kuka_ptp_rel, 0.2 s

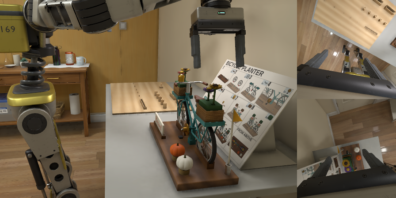R joints 81 75 -60 67 60 -109 89, 395 -633 323, -8 -30 -95, -96 27 -1, 95. L joints 122 53 -96 117 116 -98 65, 355 198 381, 0 0 -100, 0 -100 0, 110. Torso joints 484. Base. Camera 17 -1057 404, 40 86 -30, 91 -42 1

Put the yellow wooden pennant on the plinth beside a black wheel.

R: PTP_REL {A1 1.27, A2 2.26, A3 1.64, A4 4.67, A5 1.19, A6 -4.16, A7 1.19}
R: GRIP(110.0)
